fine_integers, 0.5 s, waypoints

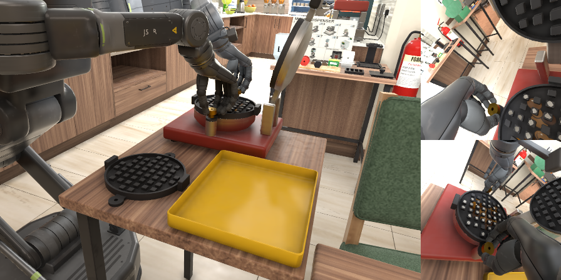R 519 72 865, -1 0 -100, 37 93 -1, 18, tips 16 31 124, 21 66 125, 4 63 124, -12 60 122, -27 62 109. L 519 281 866, 1 0 -100, -63 -77 0, 18, tips 15 -30 124, 22 -63 126, 4 -63 125, -12 -58 122, -28 -59 109. Base. Camera 784 -612 1116, -33 85 -42, 92 38 5
51863,7155,86509,-5978,-30741,74,1807,1623,3118,12352,2102,6552,12544,352,6298,12401,-1241,6025,12175,-2744,6184,10923,51927,28067,86622,29562,-10576,102,1844,1463,-2956,12392,2172,-6343,12577,392,-6255,12466,-1234,-5760,12167,-2780,-5942,10931,0,0,0

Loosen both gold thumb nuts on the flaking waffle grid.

51885,7257,86549,2905,-31122,-34,2022,1614,2963,12373,2088,6700,12572,371,6480,12422,-1241,6175,12175,-2744,6334,10923,51914,28068,86571,31359,-1827,-112,2015,1434,-2827,12418,2220,-6493,12594,376,-6401,12467,-1234,-5910,12167,-2780,-6092,10930,-5,-8,1
